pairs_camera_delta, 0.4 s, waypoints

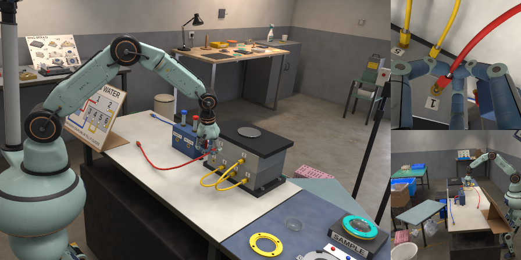R 58 96 1368, 5 86 51, -67 -35 65, 4, tips 0 -18 132, 4 1 132, -4 6 132. Base. Camera 1612, 7 -91 -40

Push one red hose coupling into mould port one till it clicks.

position x=+2 y=-1 z=+3 rotation rx=-0.7 ry=-1.3 rz=+0.4 grip=+11 thumb thumb_x=+0 thumb_y=+19 thumb_z=-14 index index_x=-24 index_y=-13 index_z=-26 middle middle_x=+23 middle_y=-17 middle_z=-27 | base forward=+0 left=+0 turn_left=+0.0
